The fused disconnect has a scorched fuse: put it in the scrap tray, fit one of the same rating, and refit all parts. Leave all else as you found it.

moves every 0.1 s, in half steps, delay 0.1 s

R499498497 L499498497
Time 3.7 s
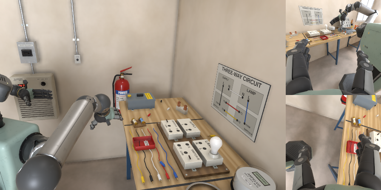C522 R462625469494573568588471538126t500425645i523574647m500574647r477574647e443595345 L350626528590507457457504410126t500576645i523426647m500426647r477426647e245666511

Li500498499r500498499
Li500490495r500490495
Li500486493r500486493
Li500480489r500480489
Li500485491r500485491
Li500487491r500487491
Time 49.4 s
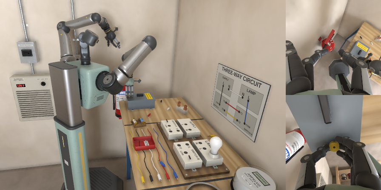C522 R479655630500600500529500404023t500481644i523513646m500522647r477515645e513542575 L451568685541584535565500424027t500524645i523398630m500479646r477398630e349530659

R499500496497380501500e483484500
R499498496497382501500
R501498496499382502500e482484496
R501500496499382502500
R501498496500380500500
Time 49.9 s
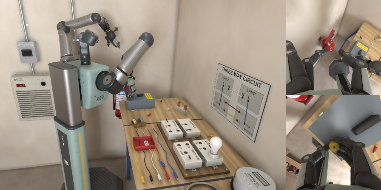C522 R479655630500600500599500484023t500481644i523513646m500521647r477515645e508538574 L451569685541584535565500424027t500524645i523398630m500479646r477398630e349530659

R501498496500380500500i500501500e479484499
R501500496497380501500
R501496496497408501500
R501488498500454500500
R501478498
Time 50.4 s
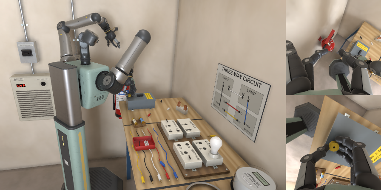C522 R479654630500600500570500572023t500480644i523514646m500521647r477515645e504534572 L451569685541584535565500424027t500524645i523398630m500479646r477398630e349530659

R499466497
R499466497
R499482497
hold
hold
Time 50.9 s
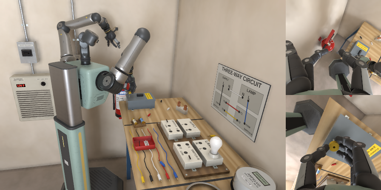C522 R479648629500600501569499573023t500481644i523514646m500522647r477515645e503532569 L451568685541584535565500424027t500524645i523398630m500479646r477398630e349530659

hold
R522482486500542500500e528510476
R545466473502584501500e553520451
R566474464502600501500e571534442
R576490459500600500500e575546448
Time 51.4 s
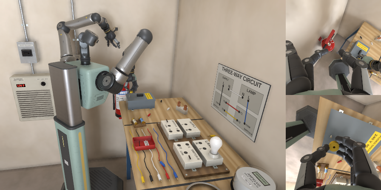C522 R486644627500600501591500540023t500481644i523514646m500522647r477515645e513536560 L450568686541584535565500424027t500524645i523398630m500479646r477398630e349530659

R581498456500602500500e570550446
R580500458501602498500
R578500459501600498500e549546445
R580498458501602498500e545548444
R580498458501600498500e533538448
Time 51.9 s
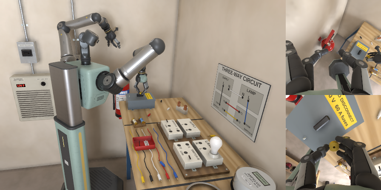C522 R508644616499600501586501449023t500481644i523514646m500522647r477515645e529549544 L451569685541584535565500424027t500524645i523398630m500479646r477398630e349530659

R580498458501602498500e522528450
R578502459500602500500e518528455
R570510463500602500500e517530464
R560524468499602497500e517532474
R552540474499602497500t500505499m500490497e519536483
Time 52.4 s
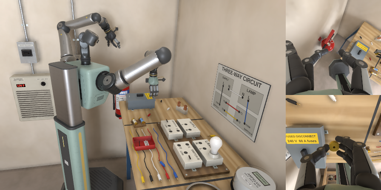C522 R528645606499600501517501401023t500481644i523514646m500522647r477515645e534556533 L451568685541584535565500424027t500524645i523398630m500479646r477398630e349530659

R538558482501600498500e522540493
R529574485501602498500e523544500
R522584486501602498500e521546505
R519582490501594498500
R511574493501562498500m500492497
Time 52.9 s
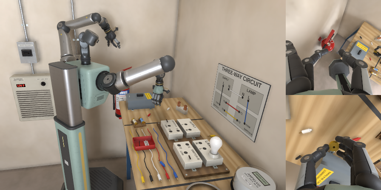C522 R539665601500600500423500436023t500480645i523514646m500521647r477515645e540570531 L451569685541584535565500424027t500524645i523398630m500479646r477398630e349530659

R503562497500526500500t500504499m500494498
R499536497t500501500m500498500
R498514499t500499500m500500501
R498502499501500498500i500501500m500501500r500501500
Rt500499500i500502500r500502500
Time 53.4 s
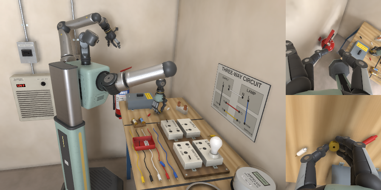C522 R541676600500600500412500452025t500480645i523514646m500522648r477515645e542574533 L451568685541584535565500424027t500524645i523398630m500479646r477398630e349530659

Rt500499500m500501499
Rt500496500i500504500m500503500r500504500
Rt500494500i500509501m500505500r500507501
Rm500504500r500507501
Ri500507501m500501500r500506501
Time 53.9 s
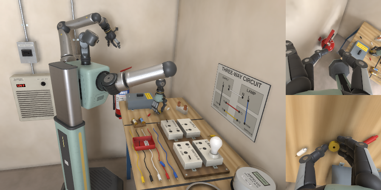C522 R541677600500600500412500453035t500474645i523522646m500527647r477522646e542575533 L451568685541584535565500424027t500524645i523398630m500479646r477398630e349530659

Rm500499499
R496496501
hold
hold
hold
R495464502500494500500t500504500i500497500m500497500r500497500
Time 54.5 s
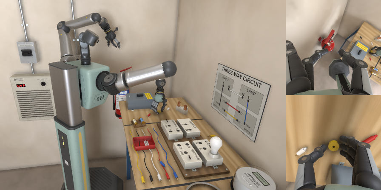C522 R541676600500600500412500452035t500473645i523525647m500526646r477525646e542574533 L451568685541584535565500424027t500524645i523398630m500479646r477398630e349530659

R490430505499484497500t500504499i500498500m500499500r500499500
R483408511498468495500t500512496i500494498m500495499r500495499
R475398517496454492500t500502500i500498500m500498500r500498500
R469404523494450492500t500504500i500498500
R462416531494448494500t500509498i500495499m500495499r500495499e463424538
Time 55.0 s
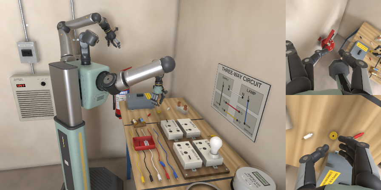C522 R537656604505600499428503431025t500479644i523521646m500522646r477521646e538563534 L451568685541584535565500424027t500524645i523398630m500479646r477398630e349530659

R451438542494448494500t500498501i500500501m500499501r500500501e457424555
R439460553492448493500
R425482563490446492500i500503501r500502501
R419492569492446493500m500501500
R415498572491448495500e454470602
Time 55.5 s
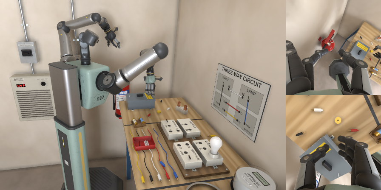C522 R521644617513599497471501404025t500478645i523521647m500521647r477521647e527548554 L451568685541584535565500424027t500524645i523398630m500479646r477398630e349530659

R418502571489448494500
R424512565489448494500t500499500 L497498497
R435526553489452496500
R464542530492470497500
R488554509498488499500t500502500i500498500m500498500r500498500
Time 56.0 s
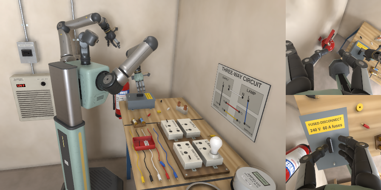C522 R501648634520598494516491402027t500477645i523521647m500522647r477521647e514546578 L450568685541584535565500424027t500524645i523398630m500479646r477398630e349529659

R501540498t500505500i500494500m500495500r500495500
R501518496m500495500r500495500
R501504496t500505500i500494500m500495500r500494500
Rt500505500i500494500m500495500r500494500
Rt500505500i500497500m500495500r500494500
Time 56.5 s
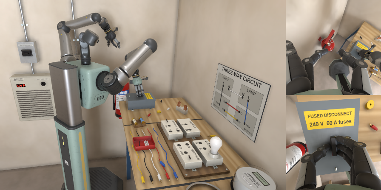C522 R501655634521598495518491402018t500481645i523516647m500517647r477516647e516549580 L451568685541584535565500424027t500524645i523398630m500479646r477398630e349529659

Rt500505500i500500499m500495500r500500499
Rt500506498i500495498m500497499r500496498
Rt500517492i500488496m500491496r500489496
Rt500526485i500483493m500485493r500483493
hold
Rt500525487i500484494
Rt500524487r500484494
Rm500485494
R498490499
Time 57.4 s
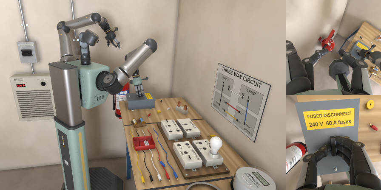C522 R501655634521598495518491402010t500486644i523514647m500514646r477513647e516549580 L451568685541584535565500424027t500524645i523398630m500479646r477398630e349530659

R498480499e491488495
R498474499e491484490
R498470499500498500500
R500456500500494500500t500523488m500486494r500485494
R510444501500490500500
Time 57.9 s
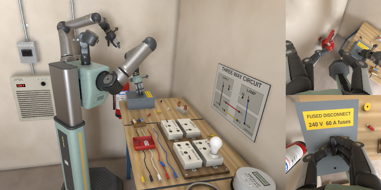C522 R501650635521598495519491402010t500486644i523514647m500514647r477513647e515546578 L451568685541584535565500424027t500524645i523398630m500479646r477398630e349530659

R542452508500476500500
R575474516499462502500i500485494
R595490520499456502500
R602496523500456500500e517506481
R600498524500456500500e524516485
